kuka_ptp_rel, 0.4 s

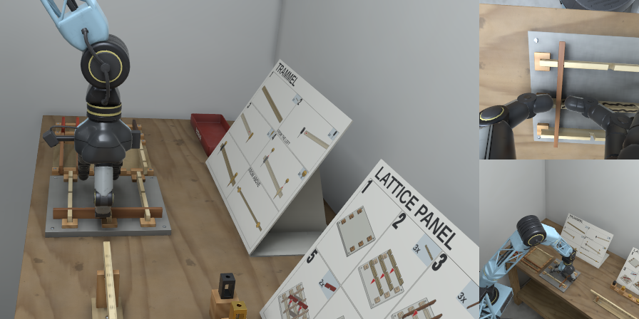R joints 62 33 24 119 -26 33 -93, 474 -386 22, 0 -2 -100, 28 96 -2, 16, tips 0 -21 158, 30 124 157, 0 18 160, -30 125 157. Torso joints 491. Camera 115 -1386 569, 51 78 -38, 86 -50 11

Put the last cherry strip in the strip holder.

PTP_REL {A1 -0.05, A2 0.05, A3 -0.08, A4 0.14, A5 -0.09, A6 -0.20, A7 0.09}
GRIP(11.6)
SET_thumb({thumb_x 0.0, thumb_y 3.2, thumb_z -0.5})
SET_middle({middle_x 0.0, middle_y -3.3, middle_z 0.0})
